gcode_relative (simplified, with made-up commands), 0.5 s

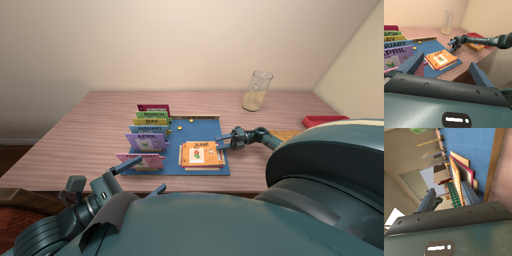R 375 -312 836, 32 94 -14, -7 -13 -99, 62. L 295 3 983, 32 -93 -20, -95 -33 1, 110. Base. Head -27 46. Camera 101 -36 1332, 62 -31 -72, -45 -89 0

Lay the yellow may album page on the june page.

T1 G91 G1 X-5.8 Y-27.6 Z27.6 A-4.1 B-7.8 C2.0 S57.4
